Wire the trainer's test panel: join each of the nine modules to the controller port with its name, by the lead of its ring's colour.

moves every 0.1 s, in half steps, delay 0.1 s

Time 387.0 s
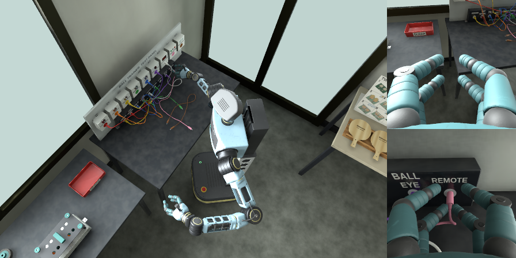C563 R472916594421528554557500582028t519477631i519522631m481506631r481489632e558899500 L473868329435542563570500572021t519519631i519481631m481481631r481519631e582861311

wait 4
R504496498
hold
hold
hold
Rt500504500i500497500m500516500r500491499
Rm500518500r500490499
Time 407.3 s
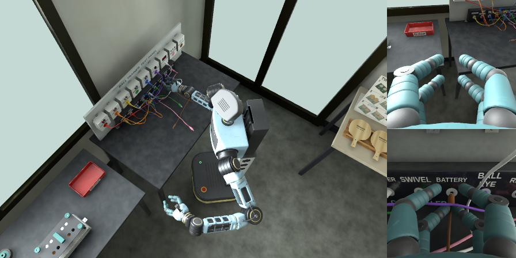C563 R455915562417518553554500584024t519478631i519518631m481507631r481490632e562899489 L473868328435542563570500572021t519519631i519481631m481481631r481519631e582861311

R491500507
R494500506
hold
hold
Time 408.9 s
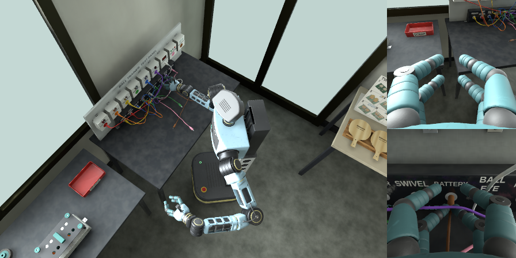C563 R452915565417519553554500584027t519478631i519521631m481506630r481490631e558900492 L474868328435542563570500572021t519519631i519481631m481481631r481519631e582861311

R508498497r500511496
hold
hold
hold
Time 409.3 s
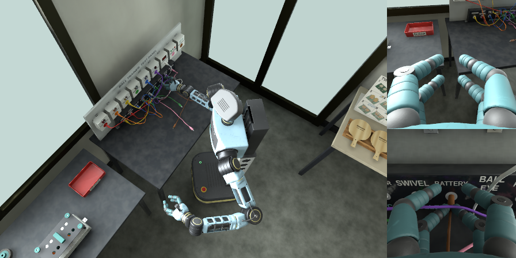C563 R452915564417518553554500584028t519478631i519523631m481507631r481490632e560899491 L473868329435542563570500572021t519519631i519481631m481481631r481519631e582861311

hold
Rt500503500i500497500m500507499r500494499
R502500500m500516500r500488499
Ri500497500m500518499r500487499
Rm500516500r500493500
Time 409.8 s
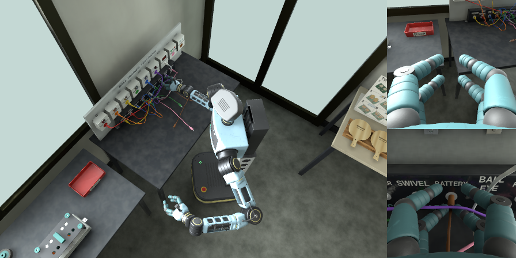C563 R452915564417518553554500584024t519480631i519521631m481511630r481486631e560899491 L473868328435542563570500572021t519519631i519481631m481481631r481519631e582861311

R504500498m500511500r500499500
R525500486r500502500
R550498467m500504500
R569490455496498494500m500501501
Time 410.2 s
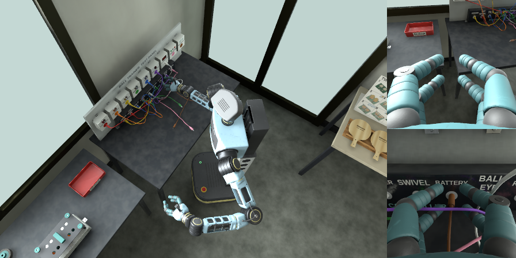C563 R453915563417518553554500584022t519481631i519519631m481525630r481480631e561899490 L473868328435542563570500572021t519519631i519481631m481481631r481519631e582861311

R576482449493496485500m500499501e579468465
R559470460486492473500m500497501
R540464473482490465500m500494500
R523462482479486458500m500494500
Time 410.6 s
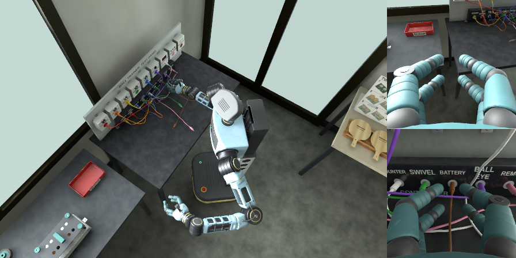C563 R464913556418525551552499585022t519481631i519519631m481525631r481481631e571895485 L473868328435542563570500572021t519519631i519481631m481481631r481519631e582861311

R515466481479482456500
R512472473481474461500
R509478459482466465500
R504484446484458471500
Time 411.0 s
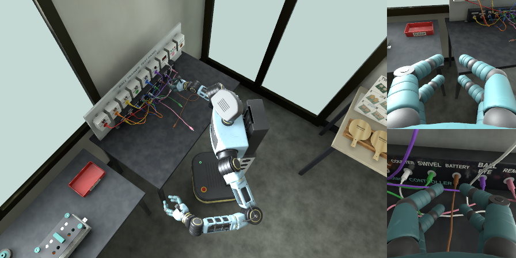C563 R467908553421547540545498589022t519481631i519519631m481520631r481481631e575893493 L473868328435542563570500572021t519519631i519481631m481481631r481519631e582861311

R496488438486454475500
R491492433487450479500
R487492431489448481500
R487494433491448483500
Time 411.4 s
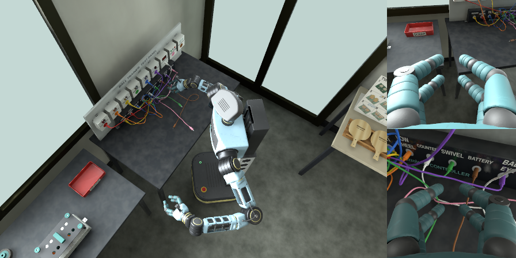C563 R467906543423561519524500597022t519481631i519519631m481519631r481481631e579887506 L473868328435542563570500572021t519519631i519481631m481481631r481519631e582861311

R486494435493448485500e493464574
R490496439493446489500
R496496444495446492500
R503494452496446494500
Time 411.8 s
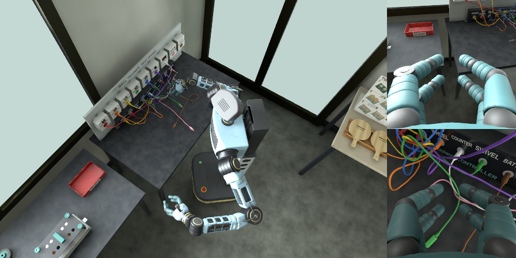C563 R465905532426568496497503600022t519481631i519519631m481519631r481481631e578882517 L473868328435542563570500572021t519519631i519481631m481481631r481519631e582861311

R513494461496446496500
R520494469498446498500
R528494474498446502500
R532494478498446504500
